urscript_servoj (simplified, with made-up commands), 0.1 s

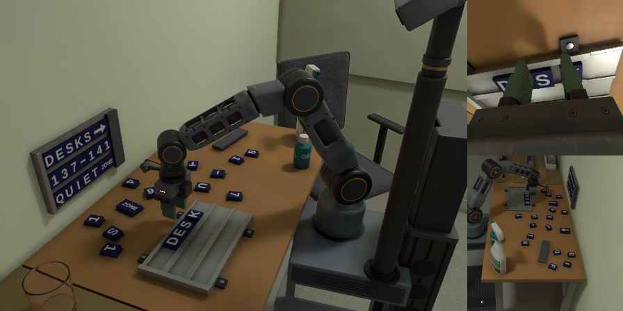R joints -27 24 93 -2 61 -144, 495 213 56, 5 0 -100, -15 -99 0, 40. Torso joints 467. Base. Camera 111 970 690, 24 -84 -49, -96 -27 0
servoj([-0.4643, 0.4190, 1.6231, -0.0264, 1.0588, -2.5141])
rq_move(147)
set_torso([0.467])
set_base([0.000, 0.000, 0.0000])

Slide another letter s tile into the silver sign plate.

servoj([-0.4955, 0.5960, 1.3463, -0.0737, 1.1072, -2.4074])
rq_move(137)
set_base([0.000, 0.000, 0.0005])
